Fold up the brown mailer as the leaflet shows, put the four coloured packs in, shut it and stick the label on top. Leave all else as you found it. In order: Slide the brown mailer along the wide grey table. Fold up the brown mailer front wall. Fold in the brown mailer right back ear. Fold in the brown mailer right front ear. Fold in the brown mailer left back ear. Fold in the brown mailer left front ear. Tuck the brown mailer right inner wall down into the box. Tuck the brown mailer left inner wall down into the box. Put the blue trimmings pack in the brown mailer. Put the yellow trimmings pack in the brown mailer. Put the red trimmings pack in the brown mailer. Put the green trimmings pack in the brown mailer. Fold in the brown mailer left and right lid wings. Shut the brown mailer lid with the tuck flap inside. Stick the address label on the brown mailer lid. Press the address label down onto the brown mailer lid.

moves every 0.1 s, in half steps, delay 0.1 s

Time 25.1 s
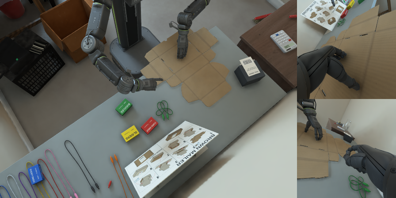C571 R512766367530592525595468506000t528566580i524592602m505534554r492531550l482531547e432739409 L554788434503600493505507600081t512512603i518411604m504411605r490410602l476412585e598755522

R517514499510514487500 L496510511460500473500
R520514499510516487500l500500499 L498510510459500471500
R520514499510516487500 L496510508459500471500
R520512499510514487500 L496512508459500471500e482536535
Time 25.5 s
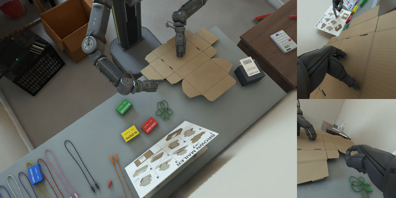C571 R515768367538588528592461496000t527566579i524592602m505534554r492531550l482531546e432743411 L553788435519594471508528596081t512511603i518411604m503410606r490410602l476412585e596760528

R520514499510514487500 L498512507459500471500
R520514499510514487500 L498512507461500470500t503495502
R519514498510514490500 L499512506462500472500
R513510500507510492500 L500510503471500480500
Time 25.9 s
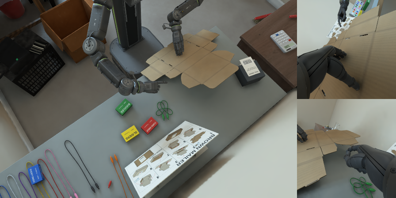C571 R518770366546584529589455487000t527566579i524592602m505534553r492531550l482531546e432745412 L553789436532582453513545588081t512511603i518411604m503410606r490410602l476412585e593765533

L503508500
hold
Lm501501500
hold
